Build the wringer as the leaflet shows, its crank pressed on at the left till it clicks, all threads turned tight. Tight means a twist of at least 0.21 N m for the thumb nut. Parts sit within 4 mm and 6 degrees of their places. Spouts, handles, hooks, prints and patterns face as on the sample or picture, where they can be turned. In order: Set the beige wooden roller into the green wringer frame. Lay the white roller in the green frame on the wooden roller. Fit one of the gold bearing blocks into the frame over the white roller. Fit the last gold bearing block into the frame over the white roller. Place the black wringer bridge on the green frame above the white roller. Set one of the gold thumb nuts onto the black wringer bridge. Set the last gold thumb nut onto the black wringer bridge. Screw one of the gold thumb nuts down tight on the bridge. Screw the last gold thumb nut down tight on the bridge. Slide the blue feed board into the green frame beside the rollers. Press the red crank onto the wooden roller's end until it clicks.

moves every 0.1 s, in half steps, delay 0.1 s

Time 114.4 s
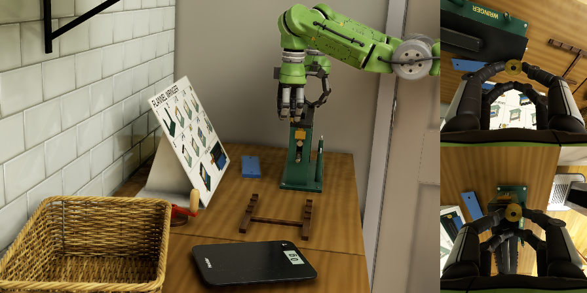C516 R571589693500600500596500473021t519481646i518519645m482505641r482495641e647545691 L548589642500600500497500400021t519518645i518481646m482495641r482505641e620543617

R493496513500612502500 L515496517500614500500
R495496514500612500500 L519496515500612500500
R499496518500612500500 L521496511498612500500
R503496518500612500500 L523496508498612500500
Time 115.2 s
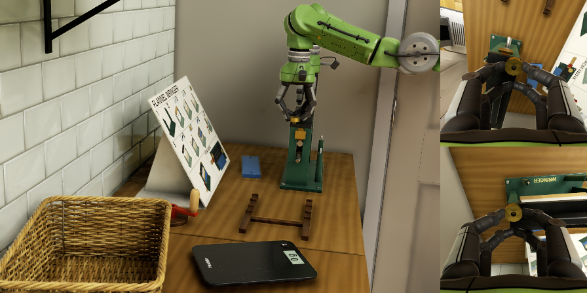C516 R568589699500600500467500405021t519482646i518519646m482505641r482495641e643551694 L553589647500600500401500511021t519518646i518481646m482495641r482505641e625538619

R519496511500612500500 L521496491500612500500
R521496509500612500500 L519496487498612500500
R520496505500612500500 L515496485498614500500
R522496503500612500500 L513494483500614500500
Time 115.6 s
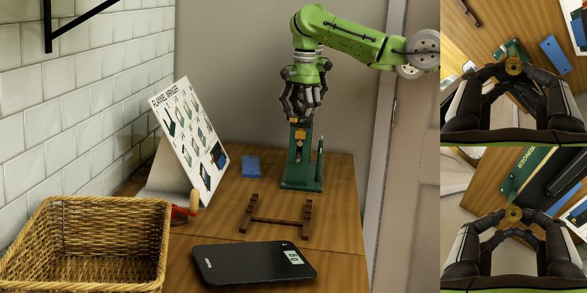C516 R571589701500600500409500459021t519482646i518519646m482505641r482495641e644554695 L556589645500600500440500580021t519518646i518481646m482495641r482505641e629536617

R522496499500612500500 L509494481500614500500e497504492
R520496497498608500500 L505496482500608500500
R516496495498584500500 L501496486500582500500e492508497
R512496495500556500500 L501496492500556500500
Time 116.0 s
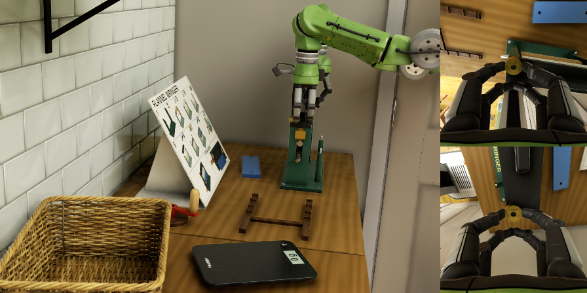C516 R574589701500600500407500536022t518481646i518519646m482505641r482495641e647554695 L557589642500600500516500599021t519518646i518481646m482495641r482505641e630536615

R510496495500542500500 L502496494500542500500
R504498500500494500500 L504498500500492500500i501539478r500478487
hold
hold
